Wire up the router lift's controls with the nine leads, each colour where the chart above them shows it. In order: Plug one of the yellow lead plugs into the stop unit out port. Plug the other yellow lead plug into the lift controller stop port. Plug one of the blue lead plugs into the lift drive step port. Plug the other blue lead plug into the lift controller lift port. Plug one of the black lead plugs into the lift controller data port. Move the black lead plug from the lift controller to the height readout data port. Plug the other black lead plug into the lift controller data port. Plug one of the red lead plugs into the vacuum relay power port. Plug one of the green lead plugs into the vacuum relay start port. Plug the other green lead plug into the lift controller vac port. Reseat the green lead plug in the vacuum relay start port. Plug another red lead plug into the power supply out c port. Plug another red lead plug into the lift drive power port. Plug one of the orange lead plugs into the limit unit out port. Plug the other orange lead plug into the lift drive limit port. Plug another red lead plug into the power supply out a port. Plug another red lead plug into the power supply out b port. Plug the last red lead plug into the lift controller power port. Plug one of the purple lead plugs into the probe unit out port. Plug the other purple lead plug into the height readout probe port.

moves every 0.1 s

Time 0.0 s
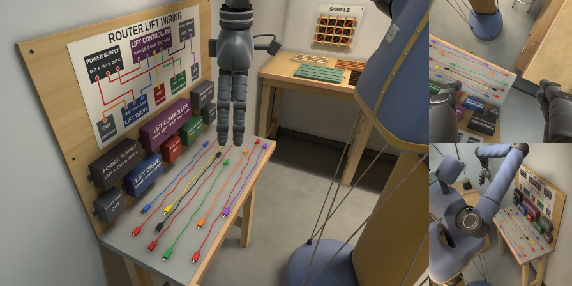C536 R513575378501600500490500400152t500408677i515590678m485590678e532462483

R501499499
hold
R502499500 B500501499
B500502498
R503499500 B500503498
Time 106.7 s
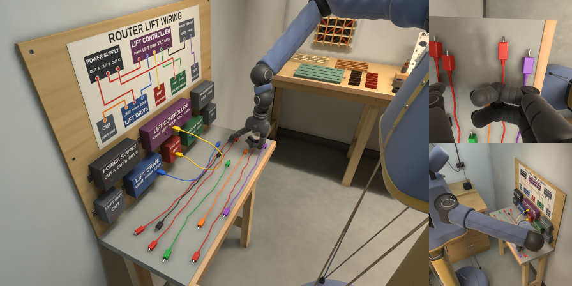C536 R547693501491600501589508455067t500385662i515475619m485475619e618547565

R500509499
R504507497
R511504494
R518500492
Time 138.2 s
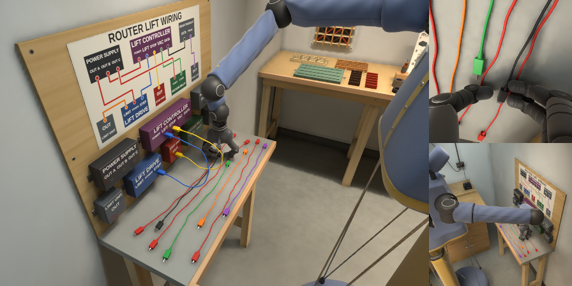C536 R509693489503598520401500514024t500476659i515523660m485523660e569551539

R505502497
R504502498
hold
hold
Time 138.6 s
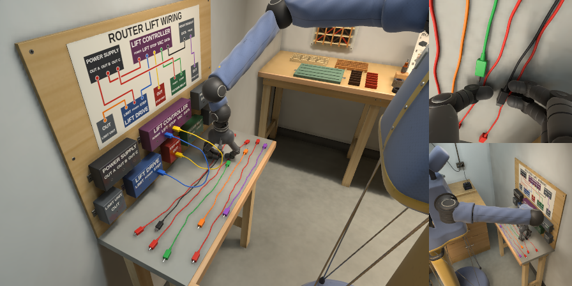C536 R510693488503598520401500514025t500476659i515523659m485523660e569552540

Ri500499501
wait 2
Rt500505500i500496501m500495500
hold
R501500499i500495500
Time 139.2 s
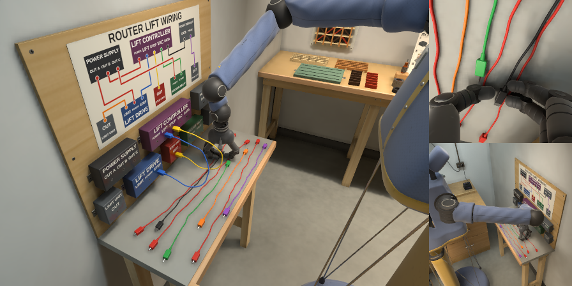C536 R510693488503598520401500514018t500480659i515521660m485519660e569552540

Rt500503500i500495500m500495500
Rt500503500m500495500
Rt500503500i500496500
Rt500503500i500501501m500495500
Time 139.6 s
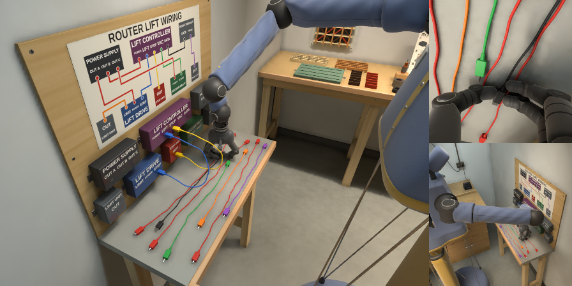C536 R510693488503598520401500514012t500482659i515518659m485515660e569552540

Rt500504497i500497499m500496498
Rt500514491i500488495m500488494
Rt500522484i500480490m500481488
Rt500524482i500480489m500478486
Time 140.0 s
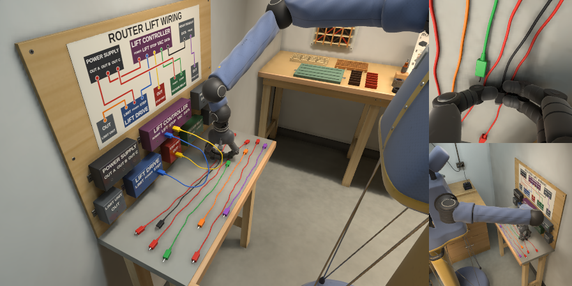C536 R511693488503598520401500514007t500484658i515513658m485515660e569552540

Rt500524483i500483491m500477486
hold
R501498499t500525482m500476486
Ri500482490
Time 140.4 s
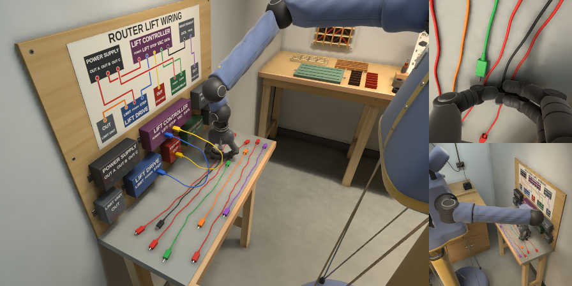C536 R511693488503598520401500514006t500485658i515512659m485516661e569552540

hold
Rt500525482i500482489m500474485
R500498499
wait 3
R500494499
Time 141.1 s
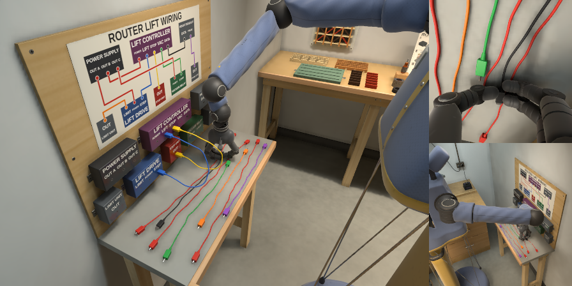C536 R511693488503598520401500514006t500485659i515512659m485516662e569552540

R501490499
R500486499500496500500
R500485499500492500500e501487503
R499486498501487501500e502486504
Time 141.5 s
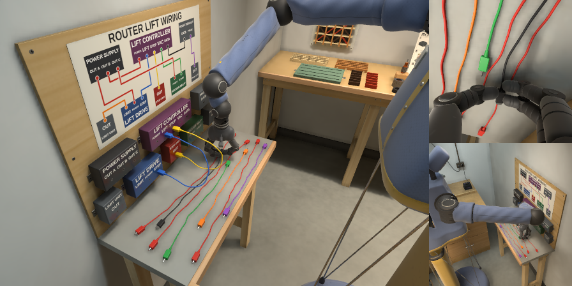C536 R510688488502598520400500508006t500485659i515512659m485516662e570548541

R499489498501483501500
R499492498501481501500
R498492498500481501500
R497491498500481501500
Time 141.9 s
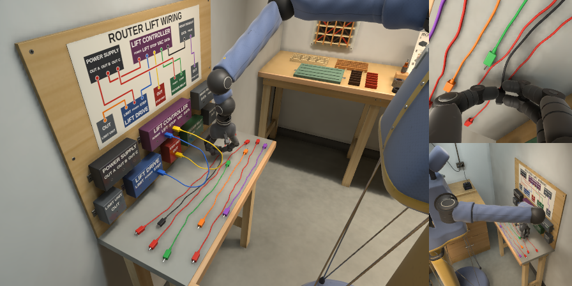C536 R509685488495598521402498482006t500485659i515512659m485516662e572544543

R496490497500481501500
R494488496500482502500e507490506
R493485494499481502500e507487505
R491480493499481501500
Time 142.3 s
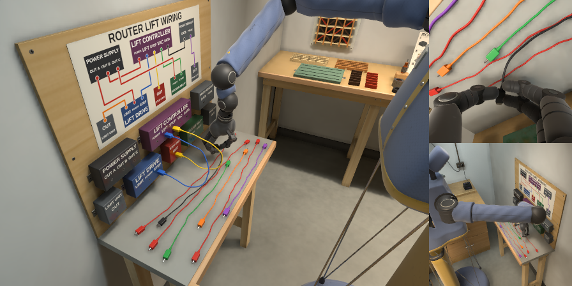C536 R507680487487598518410496456006t500485659i515512659m485516662e574540545

R488475492500481501500
R485468491500481501500
R482460490499481501500
R481454491499481501500e506472504
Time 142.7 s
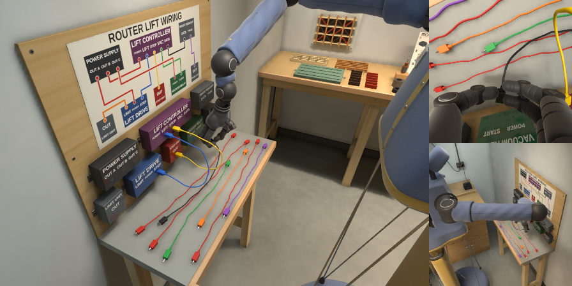C536 R500668484481597513426495433006t500485659i515512659m485516662e576531546

R482450491499482501500e507470504
R484449493499482501500e510470505
R485451495499482501500e511472505
R485463498499485501500e508480503
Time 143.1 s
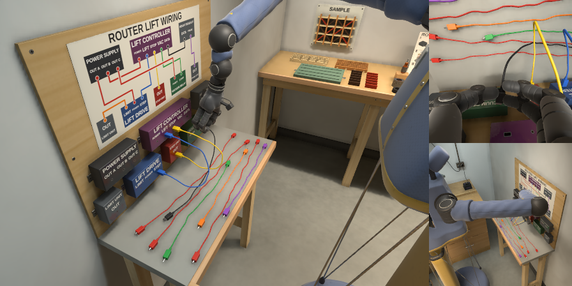C536 R493648481477597506447492416006t500485659i515512659m485516662e579518548

R483473500499489501500
R485486503499494500500
R489495504500498500500
hold
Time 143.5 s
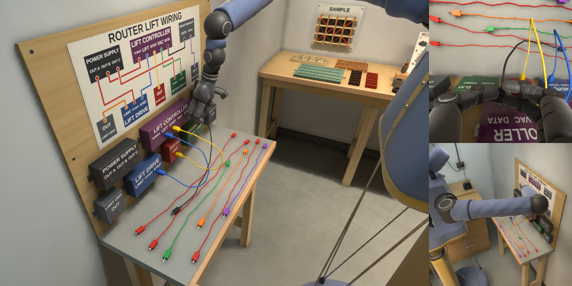C536 R486641482476597502456491410006t500485659i515512659m485516662e580514548

hold
R501498498
hold
hold
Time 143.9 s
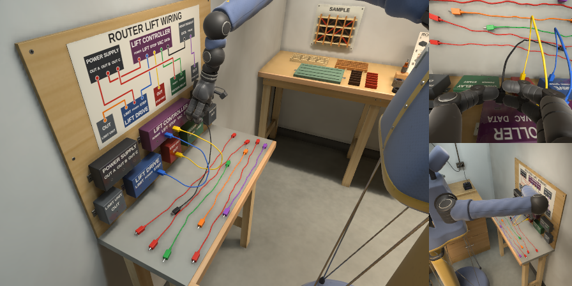C536 R486641482476597502456491411006t500485659i515512659m485516662e580514548

hold
R498499501503498497500
R495498503505496495500
R493498503505496495500
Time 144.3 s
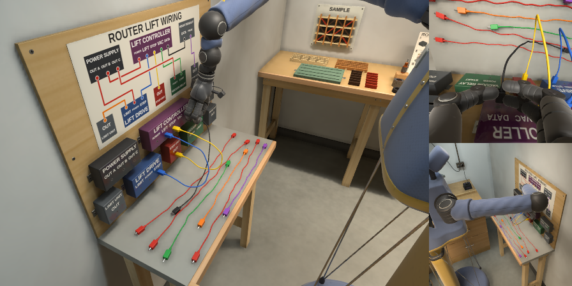C536 R485641484480598506459497409006t500485659i515512659m485516662e576513545

R493498503505497496500
R494498503
R495498502
R495499502
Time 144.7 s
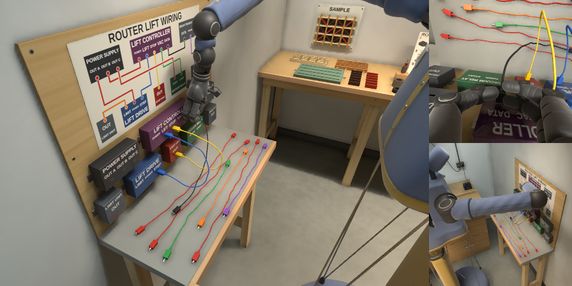C536 R482641485483598509461501408006t500485659i515512659m485516662e573512542

R494498502
R492499502t500526481i500481488m500473484
R490499503
R488499504
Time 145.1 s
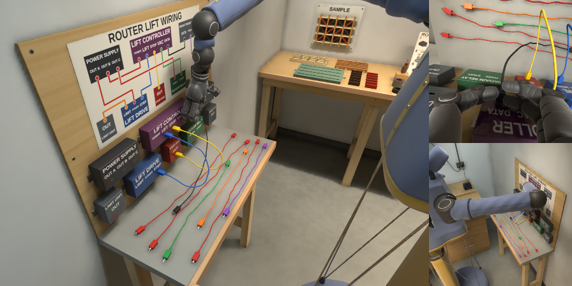C536 R482641486483598508461501408006t500485659i515512659m485516662e572512542

R487498505
hold
hold
R494498501
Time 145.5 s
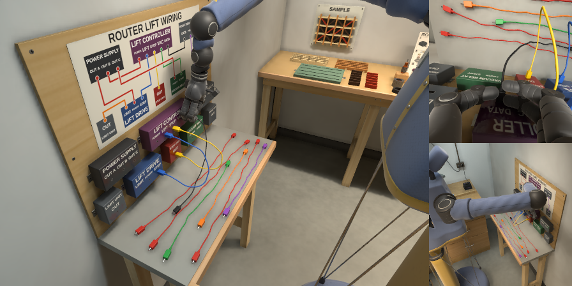C536 R481641486482598509461501408006t500485659i515512660m485516662e572513542

R497498500
R500498499e501497500
R501498498
R501498497
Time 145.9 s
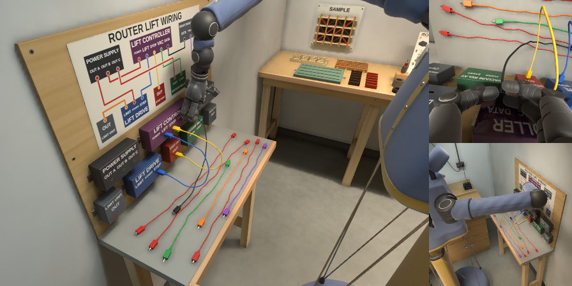C536 R481641486482598509461501408006t500485659i515512660m485516662e572512542

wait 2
Rt500523483i500484489m500476486
R501498498t500511491i500494494m500487492
Rt500496498i500506499m500502497
Rt500491499i500511500m500507498
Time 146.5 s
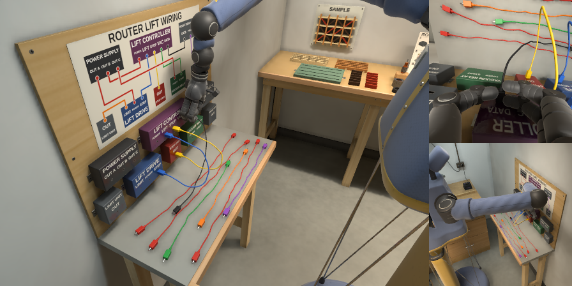C536 R481641486482598509461501408009t500484658i515513658m485516660e572511542

Rt500490500i500512501m500508499
Rt500492501i500508501
Rt500497501i500503501m500502501
Rt500500501
Rt500501500i500499500
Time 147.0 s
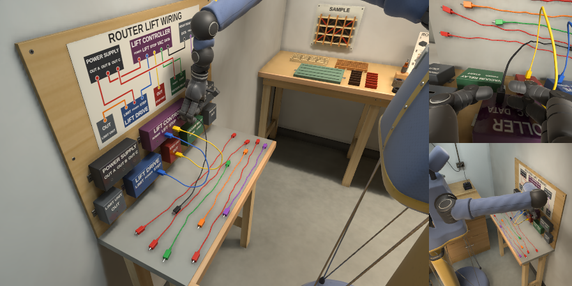C536 R481641486482598509461501408025t500475659i515523660m485523660e572511542

Ri500499500
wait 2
R501497498
R501494498
R501488495500499500500
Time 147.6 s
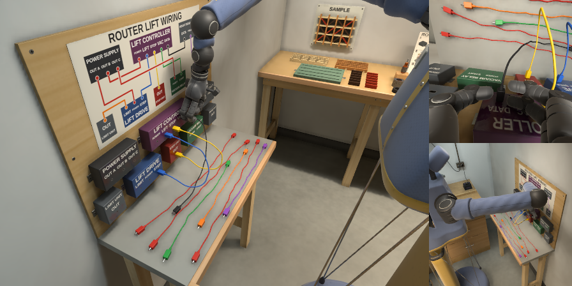C536 R481639486482598509461501408024t500476658i515522660m485523660e572511542

R501482490500497500500
R499477480500493500500
R495476467500489500500
R492480456500485500500e481489482
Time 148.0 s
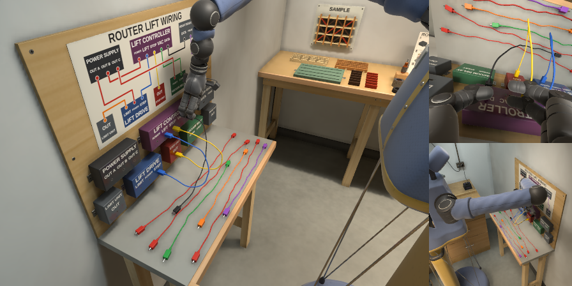C536 R480631476481598506472501404024t500476658i515522660m485523660e570507540

R490485449501482500500e477489478
R489491447500481500500e476493477
R489498447500482500500
R490504448500482500500
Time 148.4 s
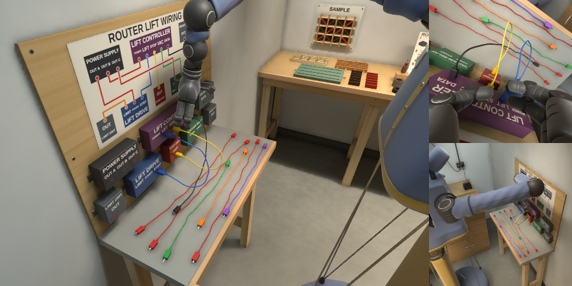C536 R475629454480598502499501400024t500476658i515522660m485523660e560503529

R491511448500481500500
R492516450499481500500e476512477
R492522451499481500500e475515475
R493527455500482501500e476519475
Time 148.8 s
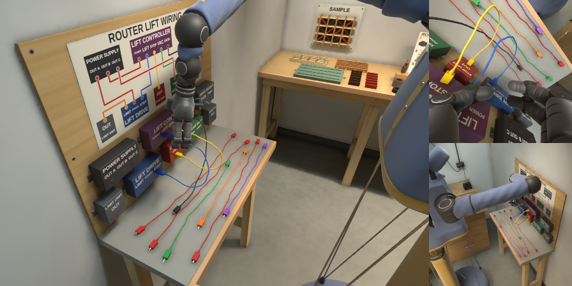C536 R471637433481598496527501404024t500476658i515522660m485523660e548507518

R493532457500482501500e478523477
R495535461499482500500e480526478
R496539465499481500500e481528478
R498543471499481501500e485529482
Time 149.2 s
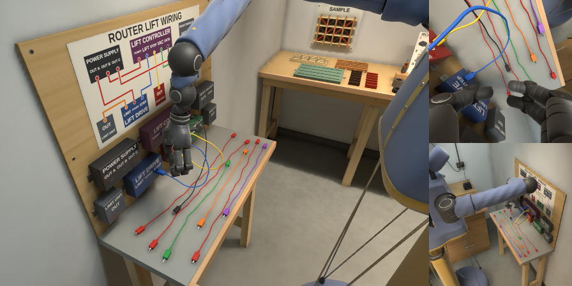C536 R469653418483598490552500414024t500476658i515522660m485523660e539516507

R499545477499481501500
R502547484500481501500
R502547491500481501500
R504546498500482500500
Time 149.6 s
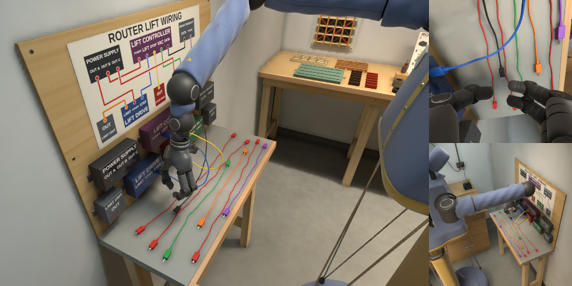C536 R469673412486598486573500432024t500476658i515522660m485523660e534529501

R506544504499484500500e499526498
R506535506499489501500e499520498
R503522504500494501500e500515499
R501510501e500509499
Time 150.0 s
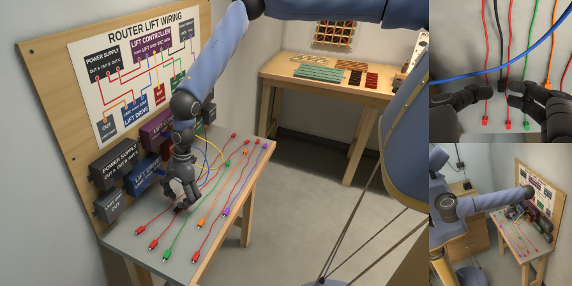C536 R471686414488598483582500443024t500476658i515522660m485523660e534536500

hold
R500499499
R500499499500500500500
R501499499
hold
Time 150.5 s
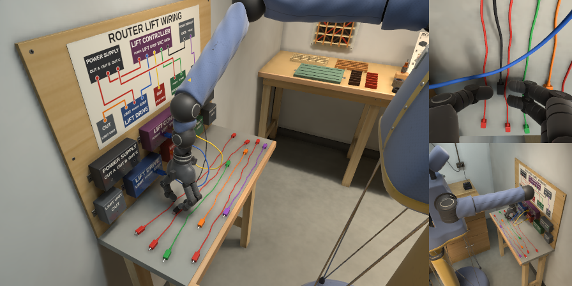C536 R471687414488598483582500443024t500476658i515522660m485523660e534538500

hold
hold
R499500499500495500500
R498502499500490500500
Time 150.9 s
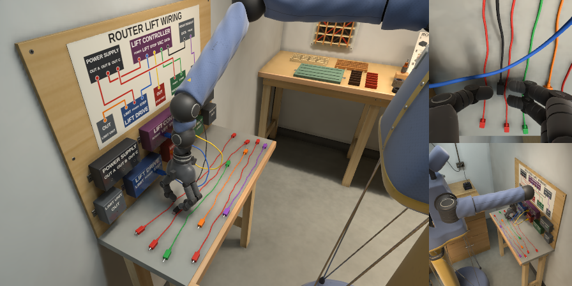C536 R471687414489598482585500447024t500476658i515522660m485523660e533537500

R497503499500486500500
R496504498500484500500
R497505498500485500500
R497506499501488500500
